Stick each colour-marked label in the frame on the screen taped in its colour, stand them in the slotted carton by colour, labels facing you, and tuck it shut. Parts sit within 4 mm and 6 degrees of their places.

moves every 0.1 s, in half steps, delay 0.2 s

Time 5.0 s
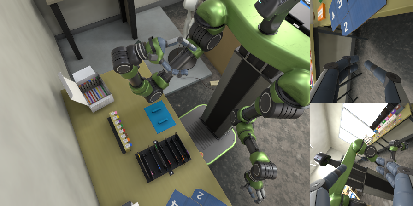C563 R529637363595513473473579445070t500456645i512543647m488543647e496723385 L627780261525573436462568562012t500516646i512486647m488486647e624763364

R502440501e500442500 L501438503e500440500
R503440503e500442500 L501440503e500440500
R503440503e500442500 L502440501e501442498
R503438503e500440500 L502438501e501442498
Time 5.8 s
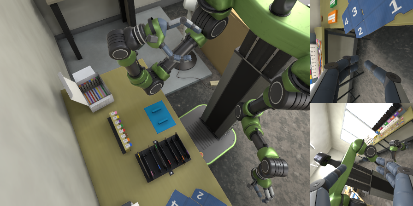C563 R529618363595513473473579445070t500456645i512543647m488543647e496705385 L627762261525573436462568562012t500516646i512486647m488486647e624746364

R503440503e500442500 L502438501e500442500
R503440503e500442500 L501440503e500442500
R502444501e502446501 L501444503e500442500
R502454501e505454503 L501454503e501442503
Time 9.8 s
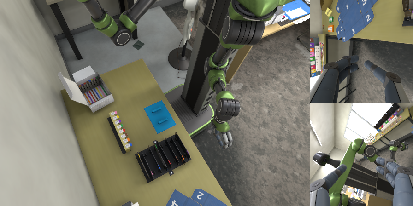C563 R488600421595513471472579446070t500456645i512543647m488543647e456686445 L584743318524573436463568563012t500516646i512486647m488486647e583725421

R489526477499506484500 L485496500498486510500
R480542462497512472500 L478496496496482514500
R473550450496516465500 L476494495497480516500
R468550445499520460500 L475496497498480514500
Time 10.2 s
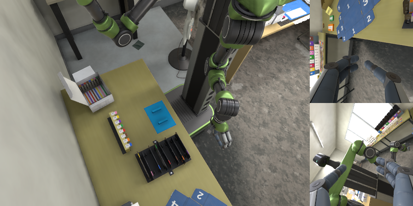C563 R486603418595506468477581446070t500456645i512543647m488543647e459691447 L582742318525573436457567560012t500516646i512486647m488486647e583725421

R464544444500522458500 L475496497498480514500
R461538447502524457500 L475498497498480514500
R458534448504526458500 L477498498499480517500
R456530448507528457500 L478498496501480516500
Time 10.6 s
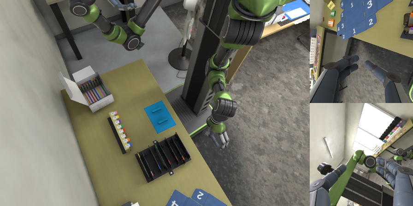C563 R481609410590487459488584447070t500456645i512543647m488543647e466701451 L578742317526574438447565555012t500516646i512486647m488486647e584725420

R451528449507528457500 L478498496501478516500
R447528449508528460500 L478498496501480516500
R442530449510528460500 L478500496501480516500
R439532452510528460500 L478500496501480516500
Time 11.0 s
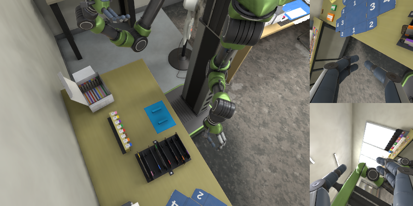C563 R473614401578468446501587451070t500456645i512543647m488543647e475710456 L574742316526577441435559548012t500516646i512486647m488486647e585726417

R438534453511530461500 L478502496504480515500
R435536454513530462500 L479502497504480515500
R433538455513530462500 L479502497504480515500
R429542458515530463500 L479500497504480515500
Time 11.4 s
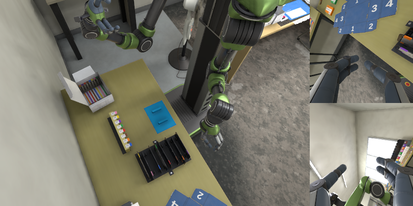C563 R461619391557456431515588455070t500456645i512543647m488543647e484716461 L570742315526580446424552540012t500516646i512486647m488486647e585727414

R426546459517530464500 L479502497506480516500
R425550463520532463500 L479502497506480516500
R426554465520532463500 L481502498506480516500
R426560470519532465500 L481502498507480514500
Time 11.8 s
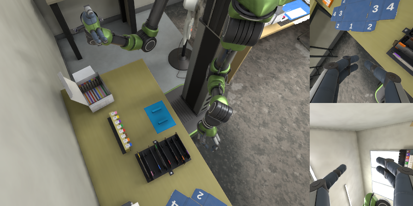C563 R448626384535453419526588460070t500456645i512543647m488543647e488719464 L566743315525584451416544532012t500516646i512486647m488486647e585727412

R425564472520530465500 L481504498508480515500
R426568474520530465500 L481504498508480515500
R427572477522530466500 L482504496508480515500
R428576480522530466500 L482504496509480513500
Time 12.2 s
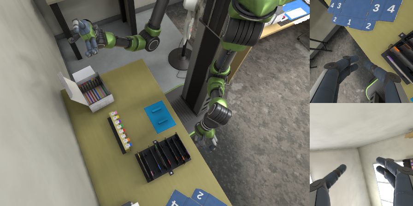C563 R437635379514457411535586464070t500456645i512543647m488543647e492721467 L563743314524587457410536525012t500516646i512486647m488486647e584727409

R430580485524530467500 L482506496509480513500
R433582489524530467500 L482506496509480513500
R435586494527530466500 L482506496511480514500
R437590497527528466500 L484506497511482514500
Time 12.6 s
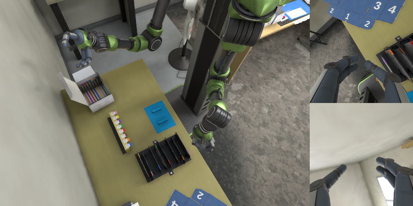C563 R424648375492468406546583468070t500456645i512543647m488543647e495723469 L560745314521591464405528516012t500516646i512486647m488486647e583728406

R439592503526528468500 L484506497512482512500
R445594505526528468500 L484506497512482512500
R449592510525526470500 L484506497512482512500
R454594514528526469500 L485506500512482512500
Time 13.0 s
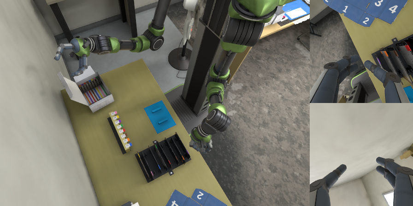C563 R412665374470487405557577472070t500456645i512543647m488543647e499724471 L557746313518595473402520506012t500516646i512486647m488486647e582728402

R457598517528526469500 L486506498512482512500
R463602523530524468500 L484506497512482512500
R466604526530524468500 L484506497513482510500
R470602530530524468500 L486508498515482511500
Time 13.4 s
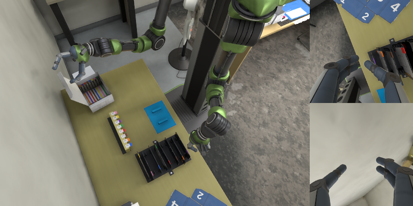C563 R404682377457508410566570474070t500456645i512543647m488543647e501725473 L554747312513597482401513497012t500516646i512486647m488486647e582728399

R475602535530524468500 L486508498515482511500
R480602539530524468500 L486508498515482511500
R485602542529524467500 L486508498515482511500
R492600545530524468500 L486508498515482509500
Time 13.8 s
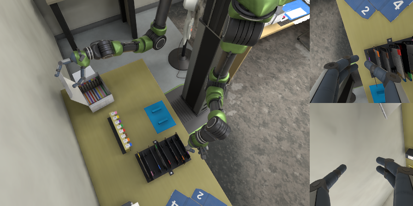C563 R399697381450528418574563476070t500456645i512543647m488543647e502725473 L551749312509599490401508489012t500516646i512486647m488486647e581728397

R498596547530524468500 L486508498515482509500
R500572538523518473500 L490506498512486508500
R502542523
hold
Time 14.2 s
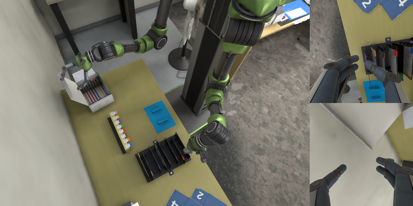C563 R398715389447552433582552475070t500456645i512543647m488543647e504726474 L549750311504600500402504478012t500516646i512486647m488486647e580728393

R502504505
hold
hold
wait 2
R499498502 L501498503
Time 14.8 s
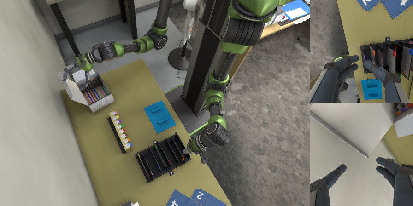C563 R398718390447555436583550475070t500456645i512543647m488543647e504726474 L548751311503600501403503477012t500516646i512486647m488486647e580728393

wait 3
R505526518510506489500 L497502501505494503500
R510556536518512480500 L493506501511490505500
R516578551527518471500 L490508498515486507500
R521584558529520467500 L488508497516484508500
R527582561529520465500 L486508496515484509500
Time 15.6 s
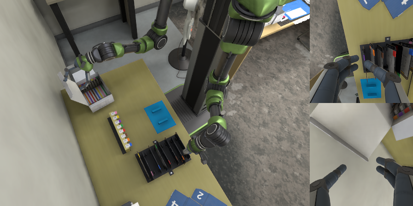C563 R398723393449562441585546474070t500456645i512543647m488543647e504726475 L548751312501600505403503474012t500516646i512486647m488486647e580728391

R533580562529520465500 L486510498517484510500
R538576562530520463500 L486510498518484508500
R543570564530520463500 L487510499518484508500
R547564564530520463500 L492506498513488506500
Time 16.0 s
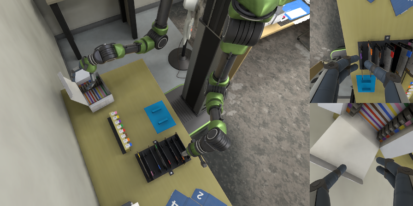C563 R403737403457580458590533471070t500456645i512543647m488543647e505726475 L545753311496599514406501466012t500516646i512486647m488486647e580728388

R554560565530520463500
R558554565528520462500
R560548561528518462500
R553538553524516467500
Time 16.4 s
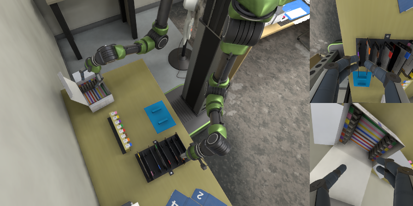C563 R411748414471593476592520465070t500456645i512543647m488543647e505726475 L544754311492597521408501460012t500516646i512486647m488486647e579728387

R543528540519512474500
R528516526512508484500
hold
hold
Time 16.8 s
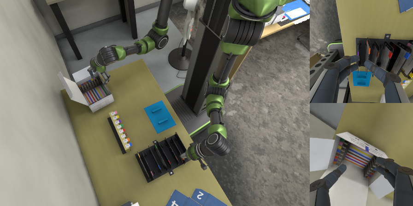C563 R419755422486599490591509459070t500456645i512543647m488543647e505726475 L544754311491597521408501460012t500516646i512486647m488486647e579728387

R503500503
hold
hold
hold
R505510504 L503506503
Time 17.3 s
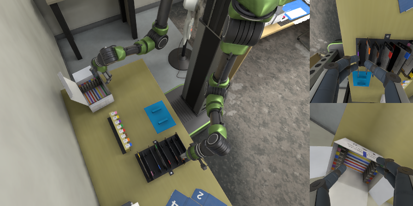C563 R420755423488599492591508458070t500456645i512543647m488543647e505726475 L544754311491597521408501460012t500516646i512486647m488486647e579728387

R507520503 L505514504
R513538506500502500500 L506526507
R515548507 L507534508501500498500
R516554508498506499500 L508538510
R515550507498510499500 L509540509
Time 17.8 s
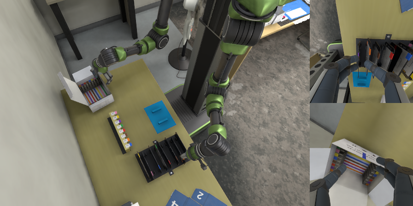C563 R421758423488599492591508458070t500456645i512543647m488543647e506726476 L544756311491597521408501460012t500516646i512486647m488486647e580728388

R513538506496520498500 L509540509
R508524502496528498500 L507540508
R507512499496534498500 L505538504
R507504494496534498500 L503536503t500496500i500505500m500505500
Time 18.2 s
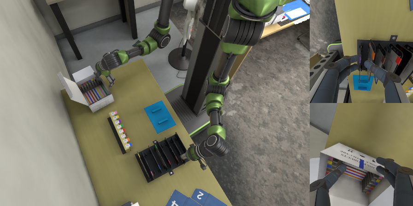C563 R423766424488599492588507453070t500456645i512543647m488543647e508727478 L545763312492597521408502460012t500516646i512486647m488486647e580728390

R508500493498532499500 L502526501t500495500
R510500489500528500500 L499514502t500495500i500506500m500506500
R509498485500526500500 Lt500495500i500506500m500506500
R509498485500526500500t500501500 L499500502t500495500i500506500m500506500
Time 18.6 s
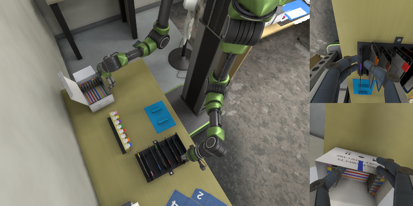C563 R425768423488599493577505436070t500455645i512543647m488543647e506726475 L546769312492597521408502460005t500512646i512489647m488489647e580728392

R509498485500526500500 Lt500497500i500501500m500502500
R509498485500522500500 Lt500492496i500507497m500506497
R506496487500508500500 Lt500484491i500513493m500512493
R503494493502492501500 Lt500479487i500518490m500516491
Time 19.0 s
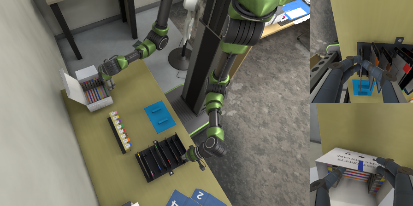C563 R426768420487599495567505426070t500456645i512543647m488543647e504725472 L545769312492597521408502460000t500509646i512492648m488493647e580728392

R503494499503486499500
R502496501 Lt500480489i500518491m500516492
R502498501500494500500
hold
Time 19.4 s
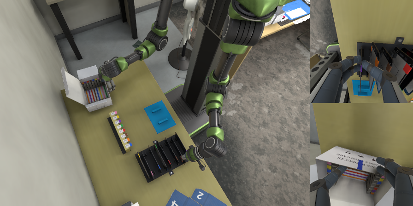C563 R427767419487599496569506428070t500456645i512543647m488543647e504725471 L545770312492597521408502460000t500507644i512493646m488494646e580728392

hold
hold
L502492501
L501486503
L501486503
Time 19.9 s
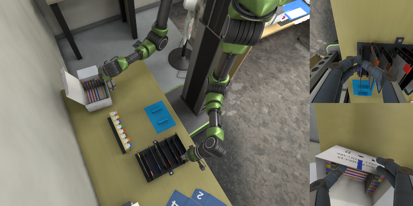C563 R427767419487599495570506429070t500456645i512543647m488543647e505725472 L545770312492597521408502460000t500507644i512493646m488494646e580728392

hold
hold
L499496502
hold
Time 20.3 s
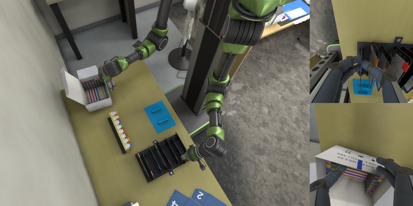C563 R427767419487599495570506429070t500456645i512543647m488543647e505725472 L546768313492597521408502460000t500507644i512493646m488494646e580728392

hold
R501476503 L502480501
R502450501t500504500i500496500m500496500 L502458501
R512422497500496504500t500512500i500488500m500488500 L502424501500500500500
R527410490498492508500t500512500i500488500m500488500 L501398503
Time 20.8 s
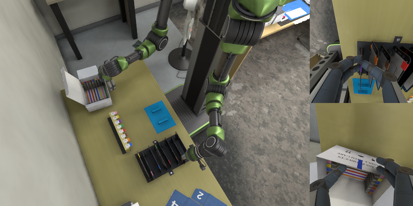C563 R427764419487599495570506429069t500457645i512542647m488543647e504725471 L545765312492597521408502460000t500507644i512493646m488494646e580728391

R548414478499486513500t500512500i500488500m500488500 L495382506499502502500
R565424469497482516500t500512500i500488500m500488500 L483382517497504503500
R578434461497480521500t500512500i500488500m500488500 L454404532490510508500
R581440458496478522500t500511500i500489500m500488500 L425430551482516516500
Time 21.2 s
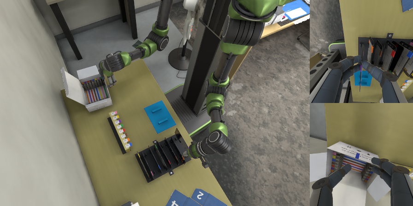C563 R433751416481598493574510433040t500471645i512528647m488529647e507726472 L544748313492598520408501460000t500507644i512493646m488494646e579728387

R582446456495476524500t500506499i500495499m500495499 L403452565477520520500
R581448454494476523500t500502500i500497500m500497500 L391464573476522524500
R581450449493474525500t500505499i500496499m500496499 L386468575473524525500
R579450444494474526500t500512496i500490497m500490497 L384470574472524527500
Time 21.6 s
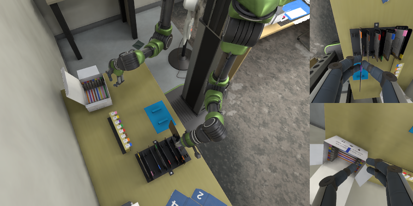C563 R445742408469594488580519443021t500481645i512519646m488519646e513727475 L531739321485598510405488470000t500507644i512493646m488494646e580728393

R578454441494474526500t500502500i500498500m500498500 L387470573472524527500
R574458440494474526500t500497501i500501501m500501501 L387470573474522528500
R573462437494474526500i500504502 L387472573474522528500
R570464435494472526500 L384472574472522527500
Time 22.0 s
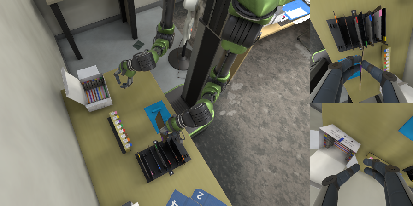C563 R458734398458588480584530454012t500486644i512515646m488515646e517727476 L511734333472596498405472486000t500507644i512493646m488494646e583728400

R568468435494472526500 L384472574472524527500
R564470433494472526500 L384470574472524527500
R561476431494474526500 L385472572472524527500t500481490i500518491m500517491
R557478429493474525500 L388474571472522527500
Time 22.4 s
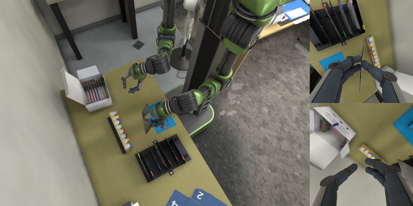C563 R468728387449581471584541466017t500482645i512517647m488516647e519727475 L492729344458590488409458504000t500507644i512493646m488494646e587728402

R548484439494478522500 L402476563476520522500
R538488451496482518500 L422482550483516518500
R522494471497488512500 L451488530490510513500
R511496485
